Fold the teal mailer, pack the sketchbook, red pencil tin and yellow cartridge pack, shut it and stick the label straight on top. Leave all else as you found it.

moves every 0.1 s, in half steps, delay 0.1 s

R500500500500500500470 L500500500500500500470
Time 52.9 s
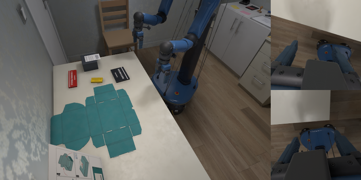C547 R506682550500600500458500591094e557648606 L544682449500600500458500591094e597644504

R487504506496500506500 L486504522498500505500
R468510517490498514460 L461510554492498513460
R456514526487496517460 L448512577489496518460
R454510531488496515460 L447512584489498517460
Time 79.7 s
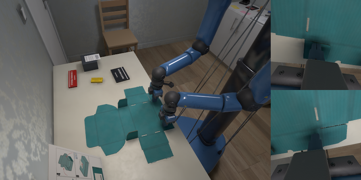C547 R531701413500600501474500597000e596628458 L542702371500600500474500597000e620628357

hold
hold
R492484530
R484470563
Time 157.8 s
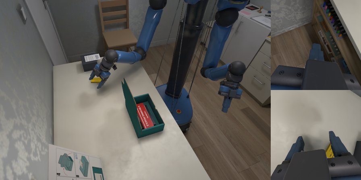C547 R434683436446584489432465564069e509669500 L618674374483579442404499526000e629681467

Re508468512 Le500462532
Re508466510 Le500462530
Re508466510 Le499462528
Re506466511 Le500462525
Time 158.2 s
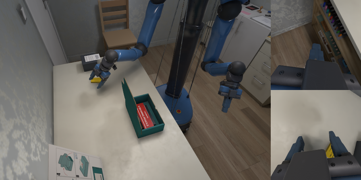C547 R434683436446584489432465564069e511661502 L618674374483579442404499526000e629673474

Re505466509 Le500462525
Re505466507 Le500462523
Re505466507 Le501462521
Re505464507 Le500462519
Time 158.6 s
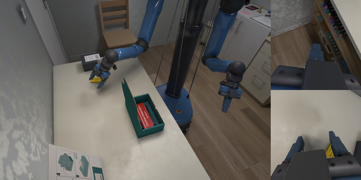C547 R434683436446584489432465564069e512652504 L618674374483579442404499526000e629662480

Re504464505 Le500460519
Re504462505 Le500460517
Re504462505 Le499460515
Re501462504 Le501460515
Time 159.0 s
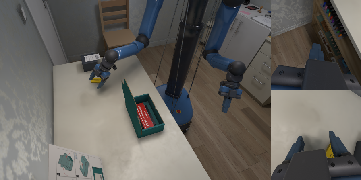C547 R434683436446584489432465564069e513646505 L618674374483579442404499526000e629655483

Re501462504 Le500460513
R500498500e501462502 Le500460511
Re501464502 Le500462511
Re501470502 Le501468508
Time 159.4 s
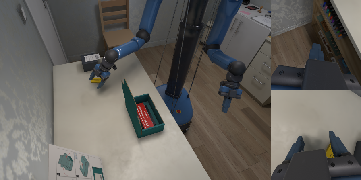C547 R434683436446584489432465564069e514637506 L618674374483579442404499526000e629646486

Re500476500 L501498502e500476506
Re500482500 Le499480504
hold
Re500488500 Le501488502
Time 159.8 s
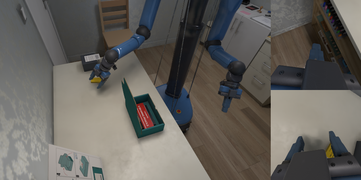C547 R434683436446584489432465564069e514631506 L618674374483579442404499526000e629640487

hold
R500496500
hold
hold
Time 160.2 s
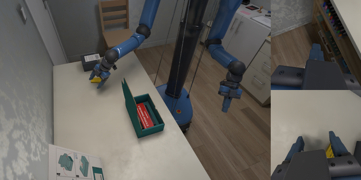C547 R434683436446584489432465564069e514630506 L618674374483579442404499526000e629639487

hold
B501503498
B503512491
B506524481
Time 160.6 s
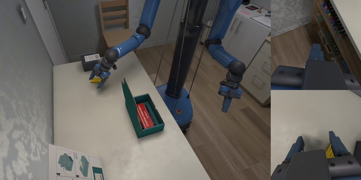C547 R434683436446584489432465565069e514630506 L618673373483579441404499527000e629639487

R505498496 B510536472
B513546465
B515553459
B516557455
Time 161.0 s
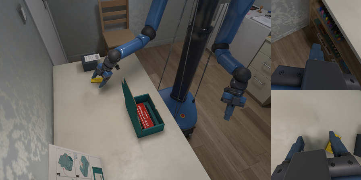C547 R439683438446584494439465571069e523630501 L616673358478579443407499536000e636639473

B517559453
B517558454
B516553457
B514546463
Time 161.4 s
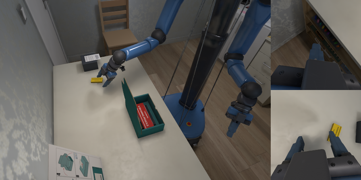C547 R446683440445584502449465579069e538630491 L610674336470579447413499548000e646639447

B511538470
B507527479
B503514489
hold
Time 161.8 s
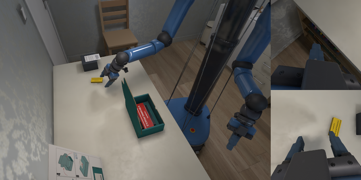C547 R449683440446584507456464582069e546630483 L604674323465580450417499555000e650639429

hold
hold
hold
hold
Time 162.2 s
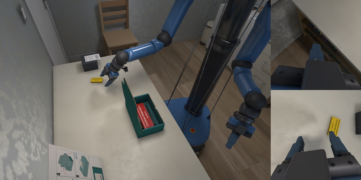C547 R449683442446584507456465583069e547630483 L604673325466579450417499556000e650639429

hold
hold
hold
hold
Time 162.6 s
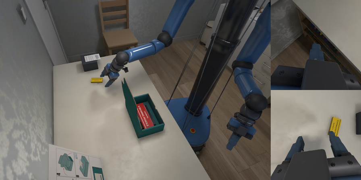C547 R449683441446584507456465582069e547630483 L604674324465579450417499556000e650639428

R473512531489518491500
R448524556476534485500
R438528566471540483500
R439528568473540482500
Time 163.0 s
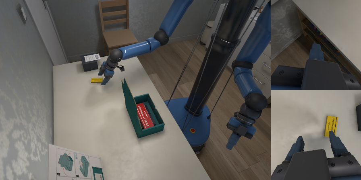C547 R442687449453588505469478592069e541628484 L604674324465579450417499556000e650639428

R439526568473540482500
R445524561473536484500
R469514538484522491500
R491502511
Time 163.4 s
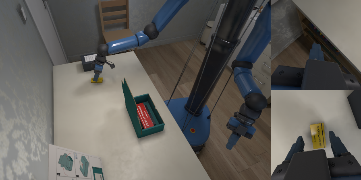C547 R429693463466594498495500600069e524618488 L604673324465579450417499556000e650639428

R500498500500500500500
hold
hold
hold
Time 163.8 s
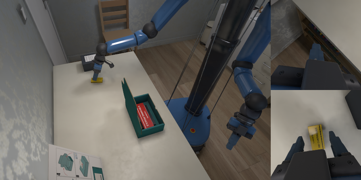C547 R429692463466594498496500600069e523618488 L604674324465579450417499556000e650639428

R500500500
R499500498
hold
R501500497
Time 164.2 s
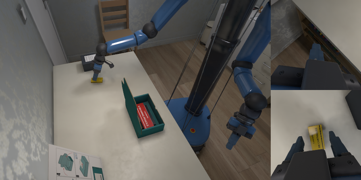C547 R429693463466594498495500600069e523618488 L604674324465579450417499556000e650639428

hold
R500500500
hold
R501510502
R503532503
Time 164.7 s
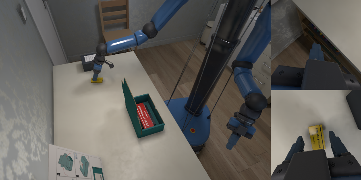C547 R429693463466594498495500600069e523618487 L604674324465579450417499556000e650639428

R503540501
R500534500
R500522500500500500460
R501512502500500500460
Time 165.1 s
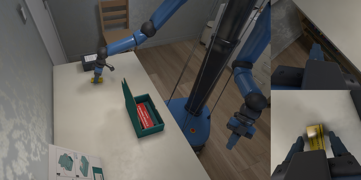C547 R429700463466594498495500600069e520615487 L604674324465579450417499556000e650639428

R500504500500500500460
hold
R502500499500500500460
R500500500500500500460
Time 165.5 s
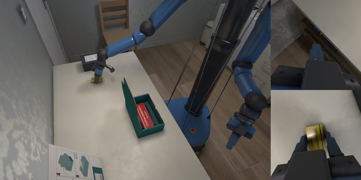C547 R429702463466594498495500600043e519614486 L604674324465579450417499556000e650639428

R500500500500500500490
R500500500500500500490
R500500500500500500490
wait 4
R500476500
R506454498500496500500
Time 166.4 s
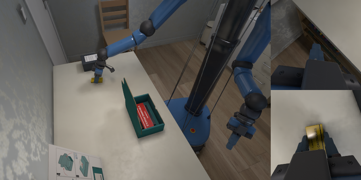C547 R429700463466594498495500600042e520615487 L604674324465579450417499556000e650639428

R533452480504478499500
R564460459508460499500
R583466452506456500500
R588472455504460499500
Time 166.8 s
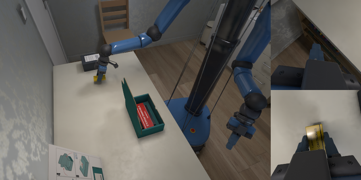C547 R439691457467594495476497597042e530623488 L604673324466579450417499556000e650639428

R589476457503462497500
R588478455501464497500
R587478453501464497500
R589480450501462497500
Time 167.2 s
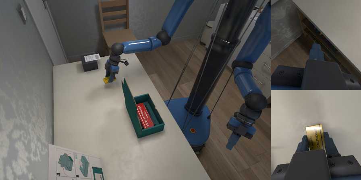C547 R458686448470595488450495586042e546631490 L604674324466579450417499556000e650639428

R587480446499462496500
R585482445499462496500
R582484442499460498500
R580484438499458496500
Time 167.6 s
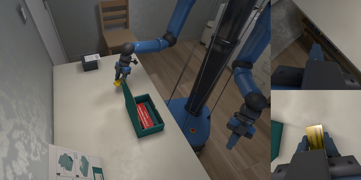C547 R477682436476595480427496568042e556635491 L604674324465579450417499556000e650639428

R580486436499458496500
R576488431499456496500
R570490427499454496500
R567490424497454497500
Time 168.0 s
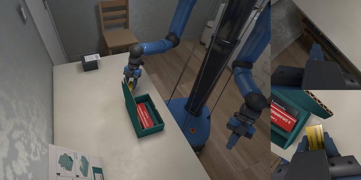C547 R496678419488595473407498537042e561636489 L604673324465579450417499556000e650639428

R561492420497454499500
R555494415497452499500
R548498411497450497500
R540500408495450498500
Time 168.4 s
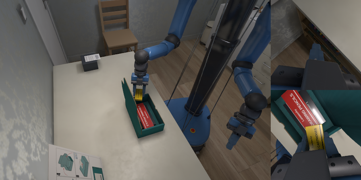C547 R507677403498595469400500505042e560634483 L604673324465579450417499556000e650639428

R532502404495448498500
R524504409496452499500
R513500445496472499500
R502498482498490501500
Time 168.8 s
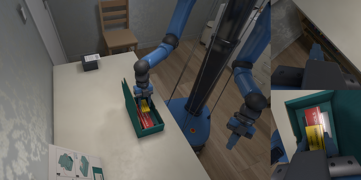C547 R513678383511594468405500470042e553627469 L604674324466579450417499556000e650639428

hold
hold
hold
R500500500
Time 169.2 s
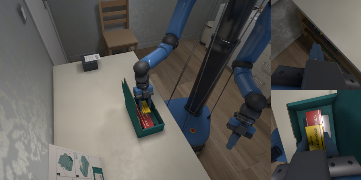C547 R513678383511594468405500468042e552626467 L604673324465579450417499556000e650639428

R500516500
R500540500
R501556502
R499560503
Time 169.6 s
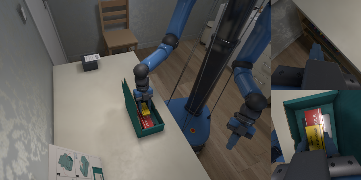C547 R513686383511594468405500468042e552626467 L604674324465579450417499556000e650639428

R499552503
R500534500
R500518500500500500516
R500510500
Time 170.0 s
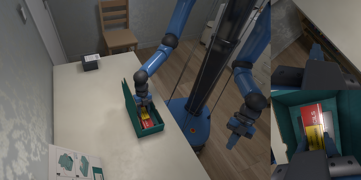C547 R513694383511594468405500468042e552626467 L604674324465579450417499556000e650639428

hold
hold
hold
R501500502
hold
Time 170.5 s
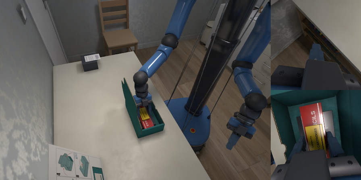C547 R513695383511594468405500468058e551626466 L604674324465579450417499556000e650639428

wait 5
R503498501
hold
R500500500
hold
R500494500
R500472500
